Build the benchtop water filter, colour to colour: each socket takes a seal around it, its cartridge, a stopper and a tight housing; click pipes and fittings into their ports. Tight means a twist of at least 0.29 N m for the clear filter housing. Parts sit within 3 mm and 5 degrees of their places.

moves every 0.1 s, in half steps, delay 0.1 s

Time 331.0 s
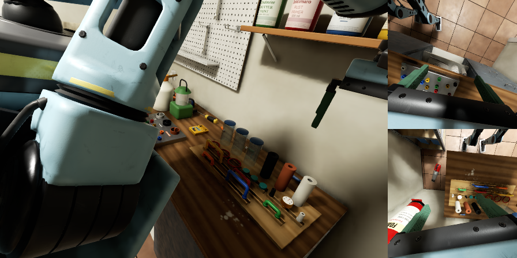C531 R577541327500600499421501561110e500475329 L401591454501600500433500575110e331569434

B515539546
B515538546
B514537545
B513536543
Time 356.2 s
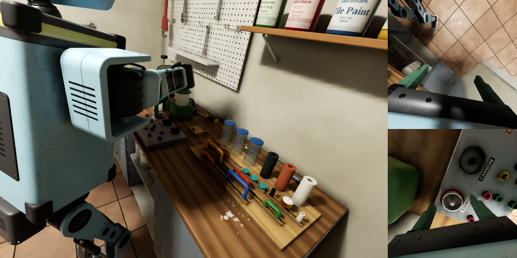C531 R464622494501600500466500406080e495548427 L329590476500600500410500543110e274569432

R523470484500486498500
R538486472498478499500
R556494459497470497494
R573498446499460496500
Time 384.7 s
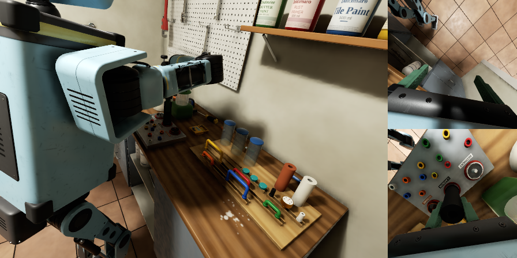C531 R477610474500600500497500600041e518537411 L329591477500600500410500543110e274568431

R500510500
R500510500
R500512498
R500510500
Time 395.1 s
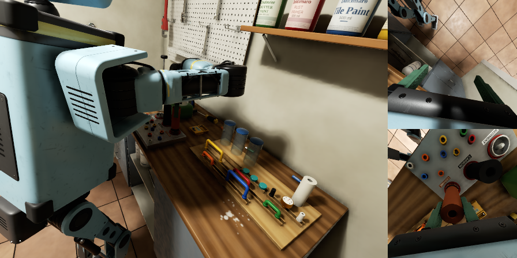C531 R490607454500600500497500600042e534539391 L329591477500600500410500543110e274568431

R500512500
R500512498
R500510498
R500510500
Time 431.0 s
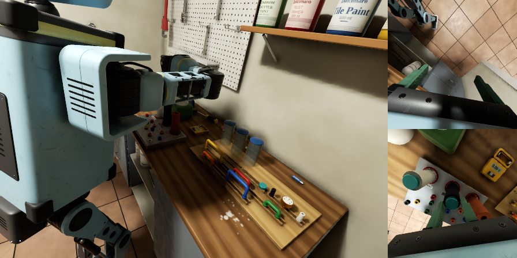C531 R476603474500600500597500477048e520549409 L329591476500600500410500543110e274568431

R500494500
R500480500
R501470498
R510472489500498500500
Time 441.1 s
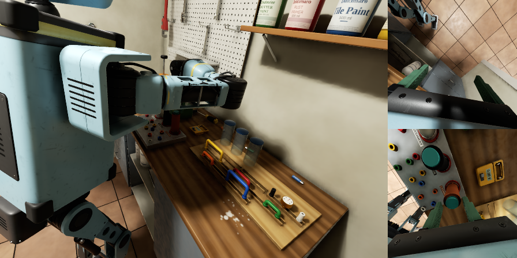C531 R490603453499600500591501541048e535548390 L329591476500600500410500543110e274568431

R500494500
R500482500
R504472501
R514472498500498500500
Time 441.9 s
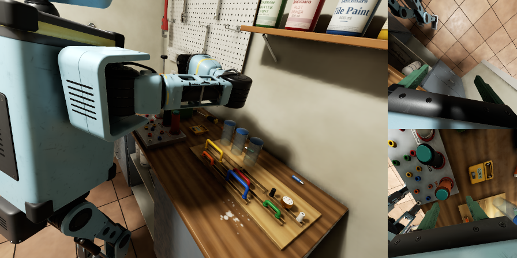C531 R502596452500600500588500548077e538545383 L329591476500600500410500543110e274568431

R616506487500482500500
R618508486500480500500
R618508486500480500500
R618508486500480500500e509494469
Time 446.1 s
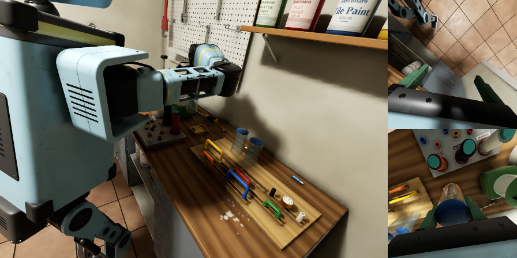C531 R503584474501600500443501582058e527538401 L329591476500600500410500543110e274568431

R396460553500426500500
R396472553500426500500
R396484553500424500500
R398498553502426500500
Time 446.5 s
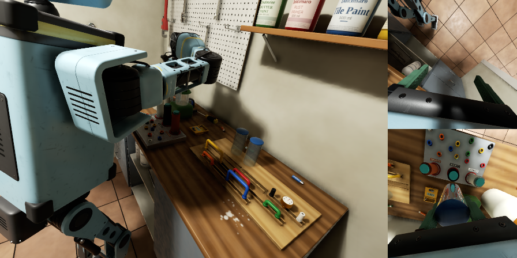C531 R480577486501600499407501537058e511534417 L329591476500600500410500543110e274568431

R405508549502432501500
R429510537500450500500
R458508521500468500500
R482504509
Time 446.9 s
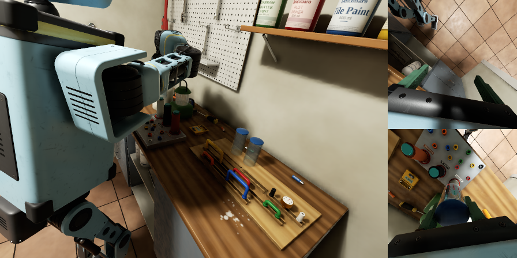C531 R463579494501600500400501497058e496535425 L328591476500600500410500543110e274568431

R497500503500496500500
hold
R500500500
hold
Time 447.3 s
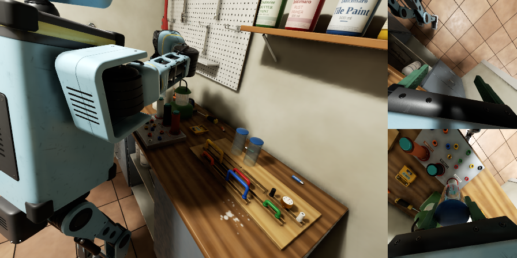C531 R463579495501600500400501497058e496535425 L329591476500600500410500543110e274568431

hold
R500508500
R500520500
R500538500
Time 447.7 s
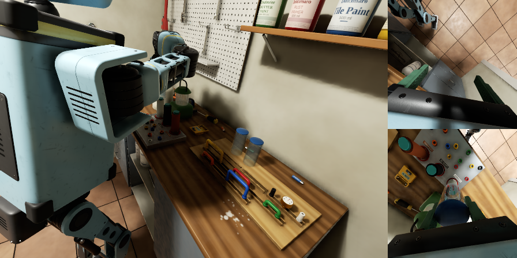C531 R463581494501600500400501497058e496536425 L329591476500600500410500543110e274568431

R500552500
R500570500
R500580502
R500578500
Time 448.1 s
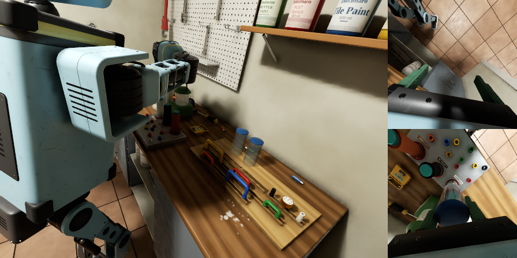C531 R463596495501600500400501497058e497544425 L329591476500600500410500543110e274568431

R500566500
R502550500
R500534500
R500522500
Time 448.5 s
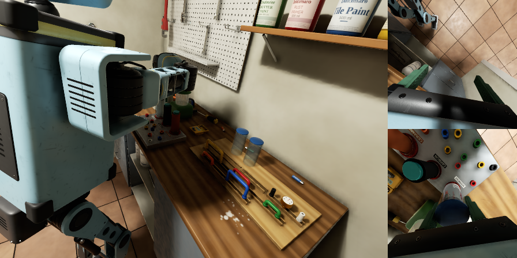C531 R463608495501600500400501497058e496550425 L329591476500600500410500543110e274568431

R500518500500508500506
R498512499500546500500
R498512499500588500500
R498512499500608500500
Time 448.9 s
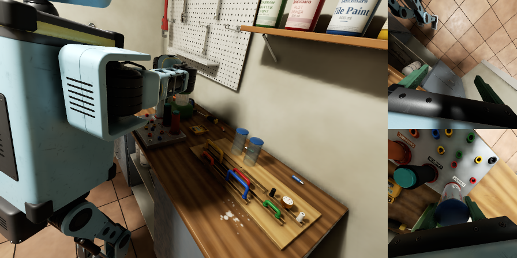C531 R463609495500600500405501531058e496550425 L329591476500600500410500543110e274568431

R498512499498614500500
R498512499498612500500
R498512499498612500500
R496512499498612500500
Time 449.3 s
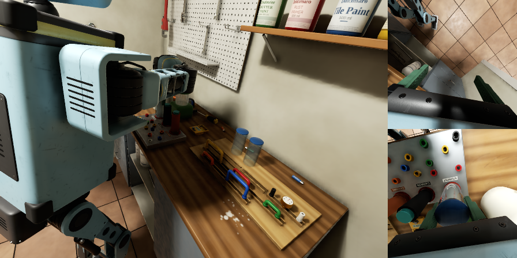C531 R463609495501600500461500592058e496551425 L329591476500600500410500543110e274568431

R496512499499612502500
R496512499499612502500
R496512501499614502500
R496512501499614502500
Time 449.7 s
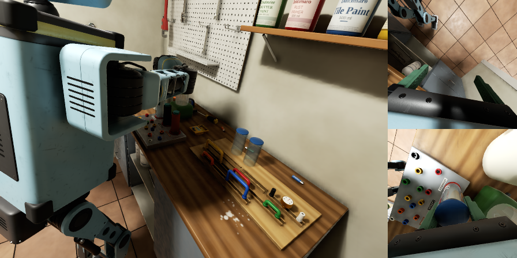C531 R463609494500600500544500590058e496552425 L329591476500600500410500543110e274568431

R496512501499612502500
R496512501499612502500
R497512503499612502500
R497512503499612502500
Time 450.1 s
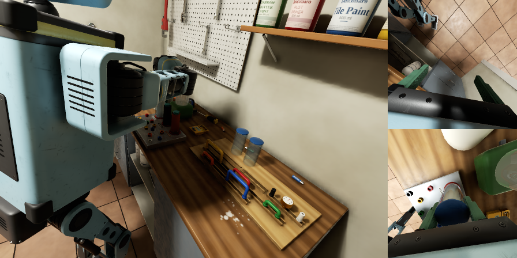C531 R463609494500600500596500527058e496553425 L329591476500600500410500543110e274568431

R497512503500612502500
R499512502500612502500
R499512502501614504500
R499512502501614504500
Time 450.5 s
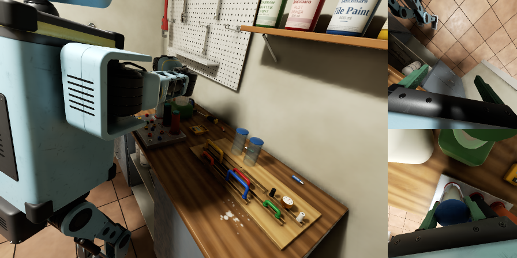C531 R463609494500600500584500445058e496554424 L329591476500600500410500543110e274568431

R499512502500612502500
R499512502500612502500
R499512502500612502500
R500512502500614502500
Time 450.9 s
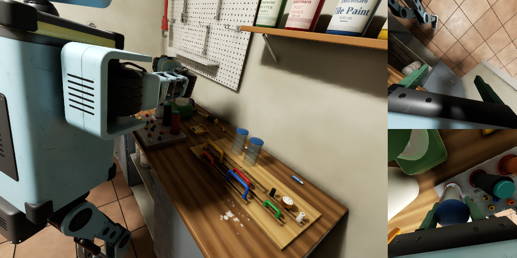C531 R463609494501600500514500401058e496555425 L329591476500600500410500543110e274568431

R500512502502614501500
R500512502502612501500
R500512500502604501500
R500512500502566501500
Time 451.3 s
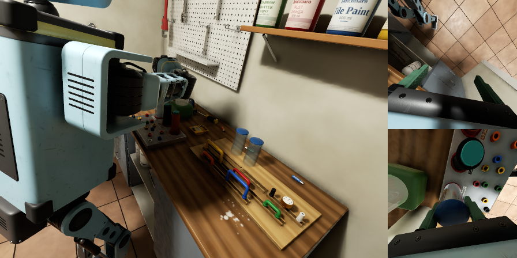C531 R463609495501600500437500422058e495557424 L329591476500600500410500543110e274568431

hold
R500512500
hold
R500512500502500500512
R500506500500496500500
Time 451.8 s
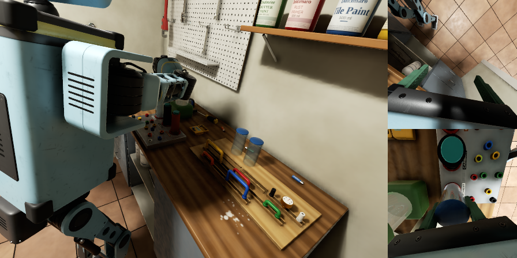C531 R463609495500600500429500429058e495558424 L329591476500600500410500543110e274568431

R500498500500486502500
R500488500502452501500
R500496500502418500500
R500502500500402500500
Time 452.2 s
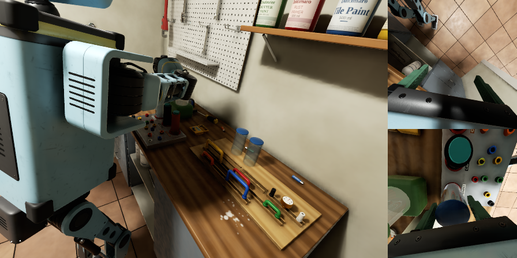C531 R463609494500600500450500413070e496557424 L329591476500600500410500543110e274568431

R500502500500396500500
R500502500502392500500
R500500500502392500500
R500500500500392500500
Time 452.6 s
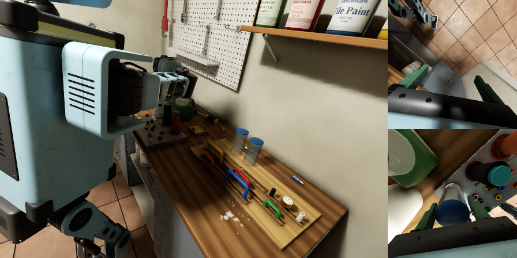C531 R463609495500600501528501404070e497555424 L329591476500600500410500543110e274568431

R500502500500392500500
R500502500500392500500
R500500500500392500500
R500500500502392500500
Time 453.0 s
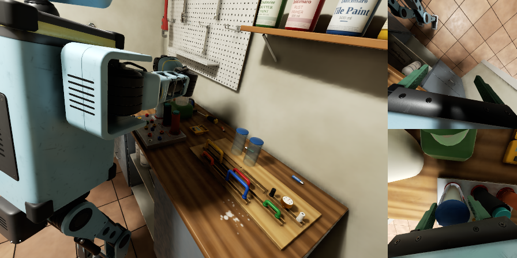C531 R463609494499600500594501465070e496553424 L329591476500600500410500543110e274568431

R500502500502392500500
R500500500500394500500
R498500500500392500500
R500502500500392500500
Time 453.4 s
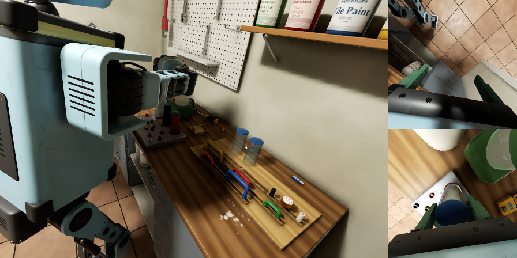C531 R463609495499600500590501545070e496552425 L329591476500600500410500543110e274568431

R500502500500392500500
R500500500502392500500
R500500500502392500500
R500500500500392500500
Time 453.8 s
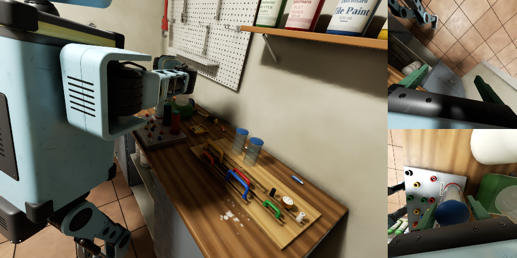C531 R463609495500600500537500593070e497551425 L329591476500600500410500543110e274568431

R500500500500394500500
R500500500500394500500
R500502500500392500500
R500502500500392500500
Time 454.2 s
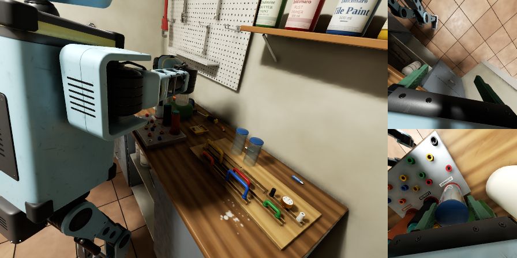C531 R463609495500600499458500591070e496550425 L329591476500600500410500543110e274568431

R500500498500392500500
R500500500500392500500
R500502500502392500492
R500500500502392500500
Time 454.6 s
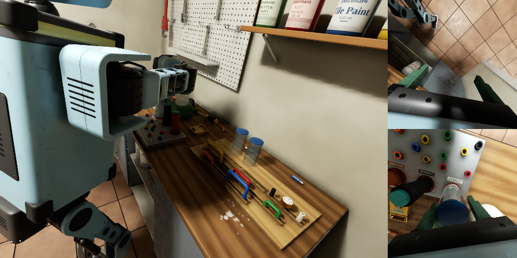C531 R463609495500600499405500530070e496550425 L329591476500600500410500543110e274568431

R500500500500400500500
R500500500500438500500
hold
hold
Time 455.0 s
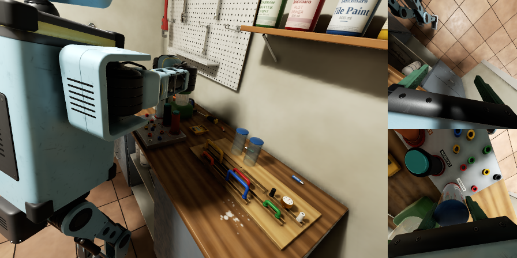C531 R463609494500600500404500472062e497549425 L329591476500600500410500543110e274568431

hold
hold
hold
R500500502500546500492
R500500502498592499500
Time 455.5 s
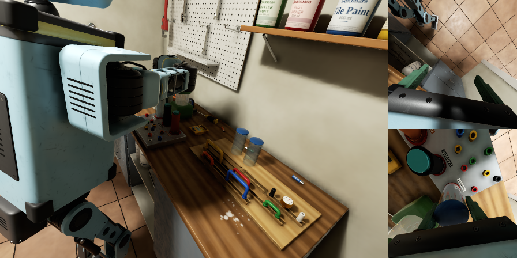C531 R463609495500600500401500486062e497550425 L329591476500600500410500543110e274568431

R500502500498606500500
R498502500500606500500
R498502500500608500500
R498502500500610500495
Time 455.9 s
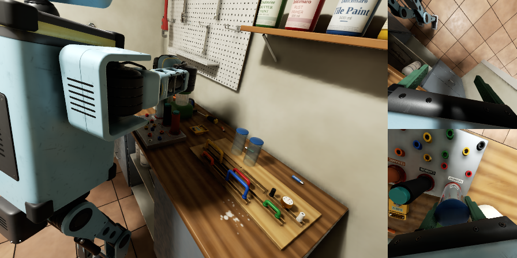C531 R463609495500600499423501563059e496550425 L329591476500600500410500543110e274568431

R498502500500608500500
R498502500498608500500
R496502501498608500500
R496502501498608500500
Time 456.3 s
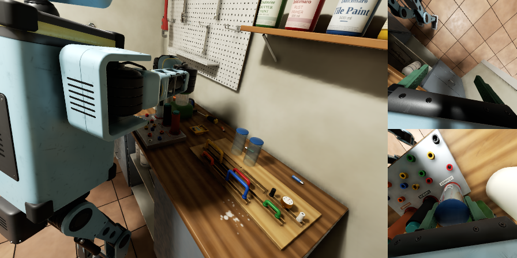C531 R463609494500600500494500600059e496551425 L329591476500600500410500543110e274568431

R496502501498608500500
R497502503498608500500
R497502503500608500500
R497502503500608500500
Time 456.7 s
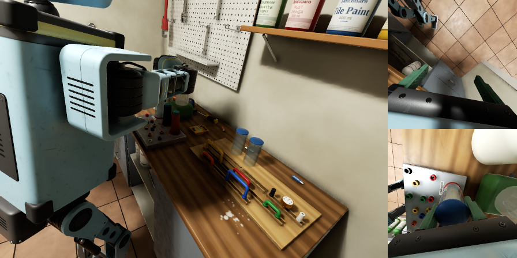C531 R463609494500600500577500564059e496551425 L329591476500600500410500543110e274568431

R497502503500608502500
R497502503500608502500
R497502505500608502500
R499502504500608502500
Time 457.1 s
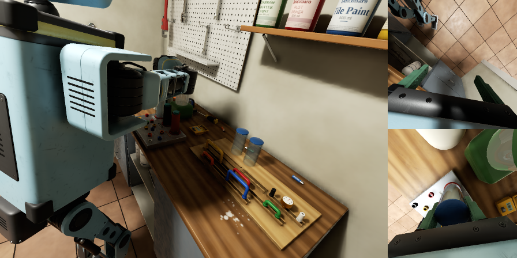C531 R463610494500600500599500487059e496552425 L329591476500600500410500543110e274568431

R499502504500608502500
R499502504500608502500
R499502504500608502500e496514499
R499502504500608500500
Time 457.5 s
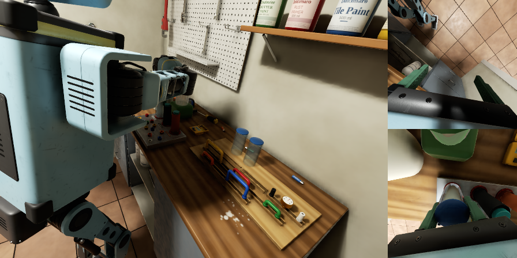C531 R463610494501600500565499424059e496554425 L329591476500600500410500543110e274568431

R501502504500608500500
R501502504500608500500
R500502502500610500500
R500502502500610500500
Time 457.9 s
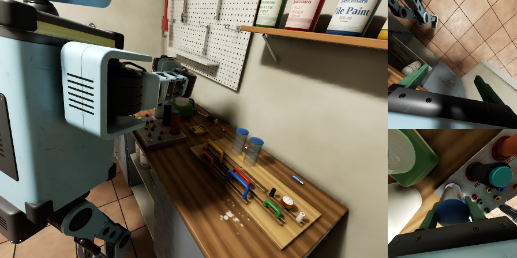C531 R463610494501600500478500402059e495555424 L329591476500600500410500543110e274568431

R500502502500608500500
R500502502500600500500
R500502502500562500500
hold
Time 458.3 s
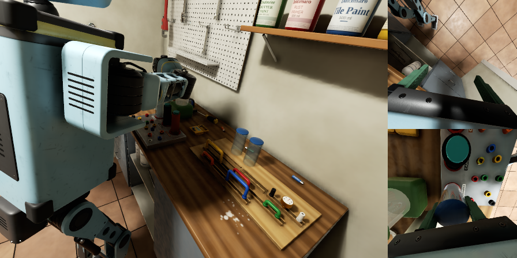C531 R463610495501600500429500430059e495557424 L329591476500600500410500543110e274568431

hold
R500502500500500500500
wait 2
R500502500500496500511
R500502500500486500500
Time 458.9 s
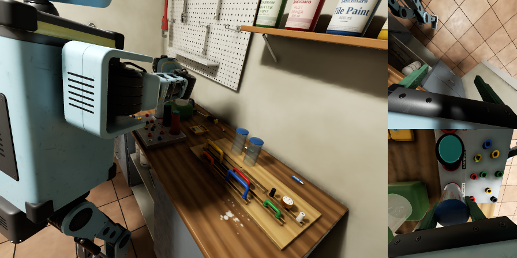C531 R463610495501600500428500430067e495557424 L329591476500600500410500543110e274568431

R500500502500452500500
R500498502500418500500
R500500500500400500500
R500500500502394500500
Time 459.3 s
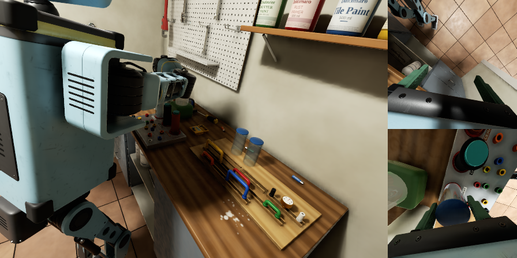C531 R463610495501600499474500403070e495556425 L329591476500600500410500543110e274568431

R500498500502392500500
R500500500500392500500
R500500500500392500500
R500500500500392500500
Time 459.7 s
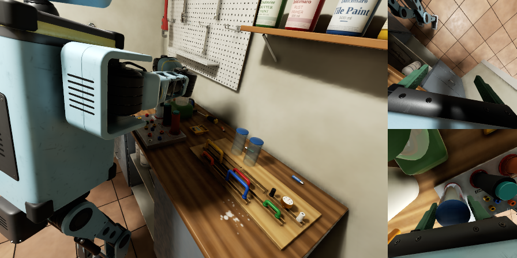C531 R463610495500600500554500416070e496554424 L329591476500600500410500543110e274568431

R500500500500392500500
R500500500500392500500
R500500500502392500500
R500500500502392500500
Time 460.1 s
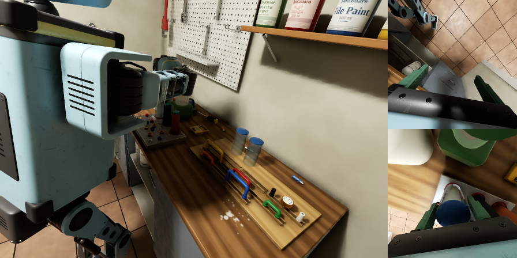C531 R463610495500600501599500483070e496553424 L329591476500600500410500543110e274568431

R500500500500392500500
R500500500500392500500
R500500500500392500500
R500500500500392500500
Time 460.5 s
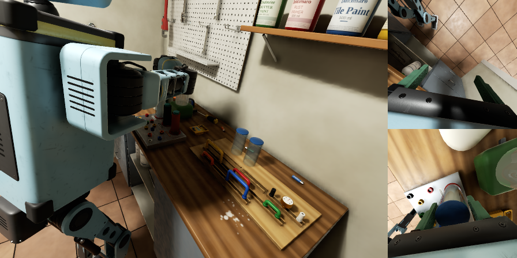C531 R463610495500600500579500561070e496552425 L329591476500600500410500543110e274568431

R500500500500392500500
R500500500500392500500
R500500500502392500500
R500500500502392500500
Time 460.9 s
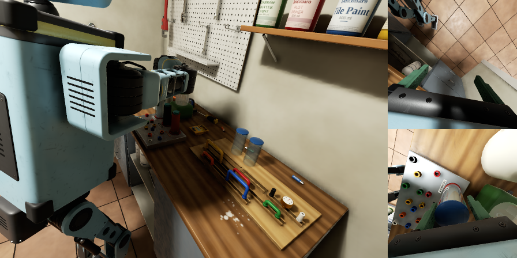C531 R463610495499600500508500600070e496551425 L329591476500600500410500543110e274568431

R500500500500392500500
R500500500500392500500
R500500500500392500500
R500500500500392498500
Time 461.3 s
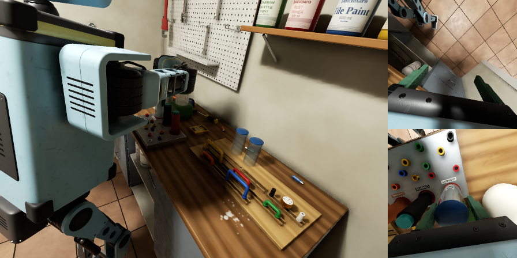C531 R463610495499600500433500574070e496550425 L329591476500600500410500543110e274568431

R500500500500392498500
R500500500500392500492
R500500500500392500500
R500500500500400500500
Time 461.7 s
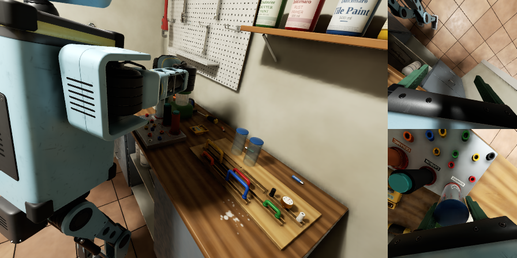C531 R463610495501600499400500491062e496550425 L329591476500600500410500543110e274568431

R500500500500438500500
hold
hold
R500500500500500500500
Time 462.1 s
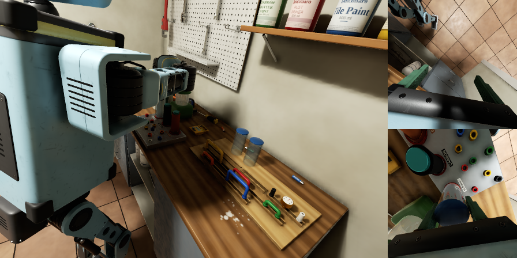C531 R463610495501600499404500473062e496549425 L329591476500600500410500543110e274568431

hold
R500500500500508500493
R498500500500546500500
R498500500500586502500
R498500499500604502500
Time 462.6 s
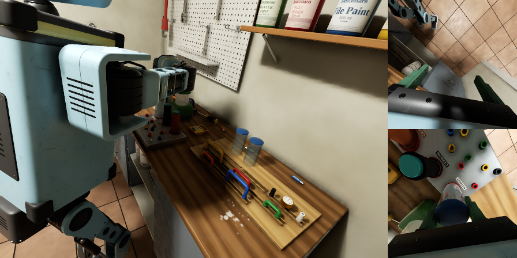C531 R463610495500600499400500506058e496550425 L329591476500600500410500543110e274568431

R498500499500608502500
R496500499500608502496
R496500499499608502500
R496500499500608502500
